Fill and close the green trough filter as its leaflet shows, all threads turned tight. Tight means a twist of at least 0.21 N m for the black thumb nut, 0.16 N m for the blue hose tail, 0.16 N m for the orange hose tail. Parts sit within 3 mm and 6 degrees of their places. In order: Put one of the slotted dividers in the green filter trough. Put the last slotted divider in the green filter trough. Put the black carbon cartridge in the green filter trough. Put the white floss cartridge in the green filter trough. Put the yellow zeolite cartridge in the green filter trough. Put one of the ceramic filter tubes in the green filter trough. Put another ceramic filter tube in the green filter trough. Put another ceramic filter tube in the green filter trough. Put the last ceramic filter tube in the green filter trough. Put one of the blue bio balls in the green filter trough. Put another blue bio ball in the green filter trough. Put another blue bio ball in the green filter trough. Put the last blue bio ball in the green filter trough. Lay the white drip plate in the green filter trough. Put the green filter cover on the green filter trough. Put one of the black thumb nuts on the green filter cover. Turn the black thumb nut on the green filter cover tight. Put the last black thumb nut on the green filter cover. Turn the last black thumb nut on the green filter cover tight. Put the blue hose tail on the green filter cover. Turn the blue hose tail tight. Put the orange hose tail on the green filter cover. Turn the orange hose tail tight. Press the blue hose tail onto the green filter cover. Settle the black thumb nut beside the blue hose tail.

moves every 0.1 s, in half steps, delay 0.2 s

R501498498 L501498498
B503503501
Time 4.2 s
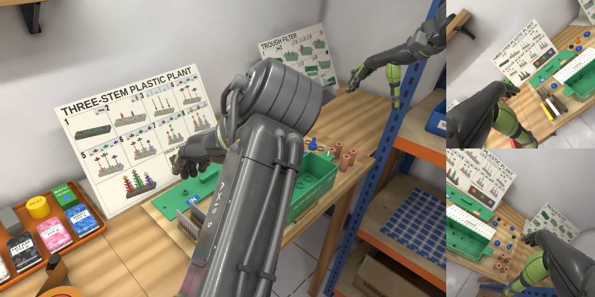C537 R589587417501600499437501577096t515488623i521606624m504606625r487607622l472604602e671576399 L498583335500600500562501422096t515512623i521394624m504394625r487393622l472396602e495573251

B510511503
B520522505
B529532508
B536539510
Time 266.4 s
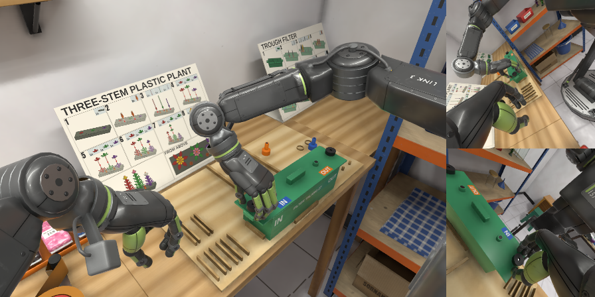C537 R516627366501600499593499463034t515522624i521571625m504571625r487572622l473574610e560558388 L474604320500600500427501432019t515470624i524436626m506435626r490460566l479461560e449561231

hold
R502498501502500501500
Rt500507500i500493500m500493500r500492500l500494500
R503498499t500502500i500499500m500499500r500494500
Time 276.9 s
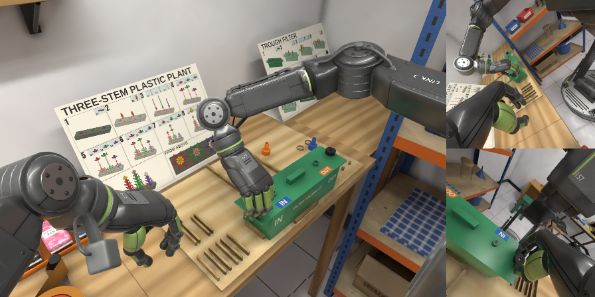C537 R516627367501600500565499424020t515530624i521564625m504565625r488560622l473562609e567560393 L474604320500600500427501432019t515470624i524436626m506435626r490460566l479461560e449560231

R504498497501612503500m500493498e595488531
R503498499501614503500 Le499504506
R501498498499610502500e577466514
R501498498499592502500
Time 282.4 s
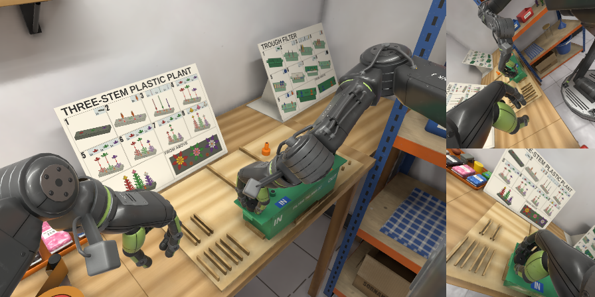C537 R515628365500600500445500584019t511531623i522564625m503565626r488559622l472561609e581563399 L474605320501600500427501432019t515470624i524436626m506435626r490460566l479461560e449561231

hold
R504500500501506498500
R504502500501530498500t512524492i499486495e473508490
R504502500500556500500e449502477
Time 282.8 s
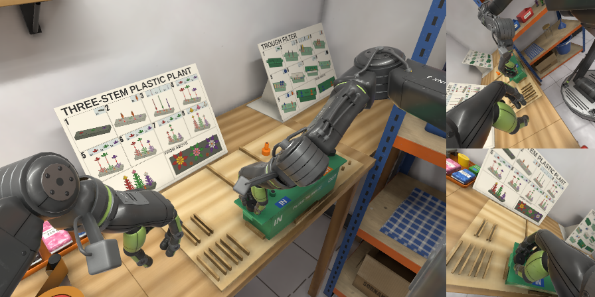C537 R515628365500600500452500587019t511531623i521564626m504565626r488559622l472561609e579564399 L474604320500600500427500432019t515470624i524436626m506435626r490460566l479461560e449561232

R503502499500568500500e436482470
R503500499500566500500e439466469
R504500500500544500500t514523491i498486495
hold
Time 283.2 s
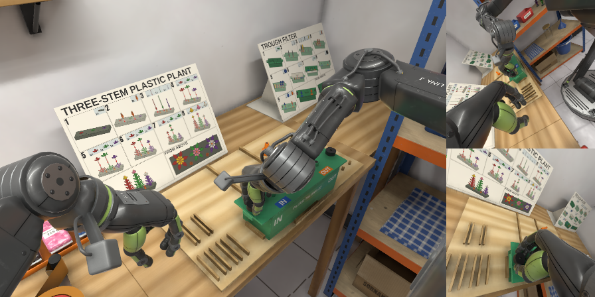C537 R515628366500600500483500598018t511531624i522564625m504565626r488559622l472561609e571562395 L474604320500600500427500432019t515470624i524436626m506435626r490460566l479461560e449561231

hold
R504500500498530499500t517524491e476482485 Le499498502
R504500500498552499500
R503500499501540498500e478498486
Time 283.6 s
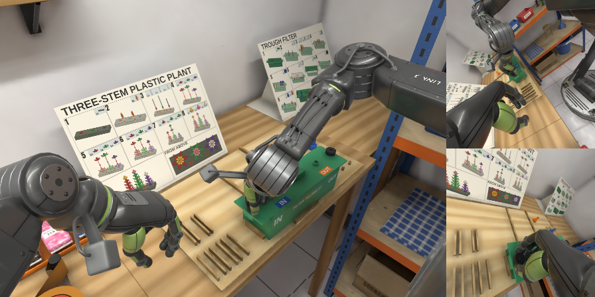C537 R515628366500600501501499600018t510532623i522564625m504565626r488559622l472561609e566560393 L474604320500600500427501432019t515470624i524436626m506435626r490460566l479461560e449561232

hold
hold
hold
R503498499t511518494i497488497m501494498
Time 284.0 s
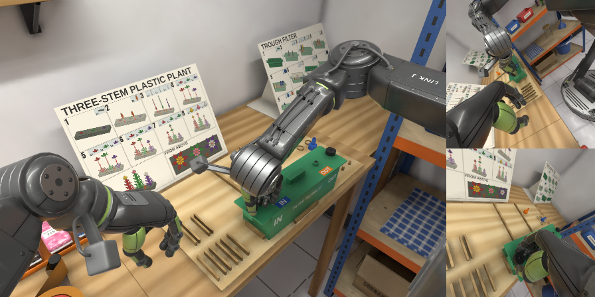C537 R515628366501600501526499597018t510532623i523565625m503564626r488559622l472561609e562558390 L474604320500600500427501432019t515470624i524436626m506435626r490460566l479461560e449561231

Rt498506498i499497499m500498499
R504496500t493499500i500502500m500501500r500501500l500501500
R504494500t494496500i501504500m500503500r500504500l500504500
Rt495495500i501505500m500505500r500506500l500506500
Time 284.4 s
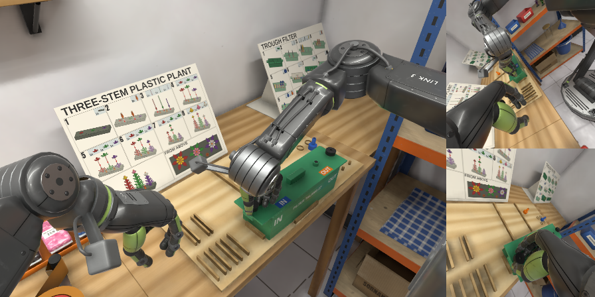C537 R515628366501600501526499597018t516532624i522565625m503565626r488559622l472561609e562558389 L474604320500600500427501432019t515470624i524436626m506435626r490460566l479461560e449561231

Rt499492500i499507500m501507500r500512500l500509500
R503496499t502493500i498504500m501504500l500509500
Rt504496500i498501500
hold
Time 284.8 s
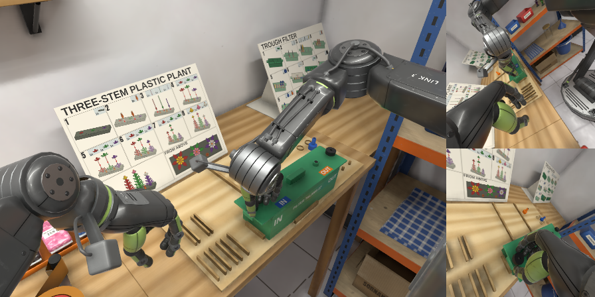C537 R515627366501600501526499596030t511526624i523570625m503570626r488566622l472567609e562558390 L474604320500600500427501432019t515470624i524436626m506435626r490460566l479461560e449561231

hold
R500496500499454502500t501501500m500499499
R497496501499408502500e545464526
R502494501500388500500m500499500r500499500
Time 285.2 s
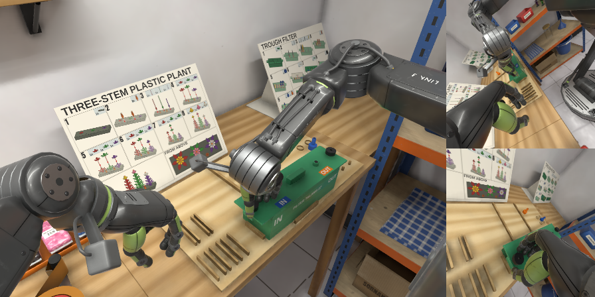C537 R515627366501600501526499596035t514522624i521571625m504572626r488572622l472573609e562558390 L474604320500600500427501432019t515470624i524436626m506435626r490460566l479461560e449561231

R505494498500386500500
R505494498500386500500e597470539
R504496497500386500500
R503498499498386499500e600474525
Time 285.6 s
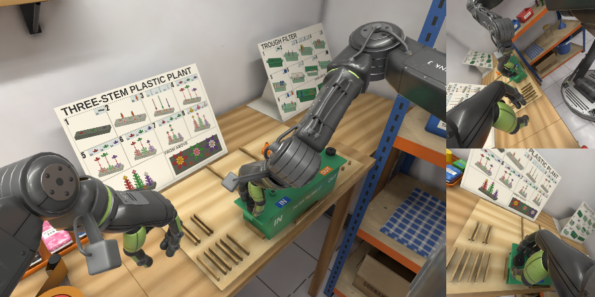C537 R515627366501600500454500589034t515523624i521571625m504571625r488572622l472573609e575551396 L474604320500600500427501432019t515470624i524436626m506435626r490460566l479461560e449561231

R504498500498388499500
R504498500499402502500e554458502
R504500500498420504500
R503500499497430501500
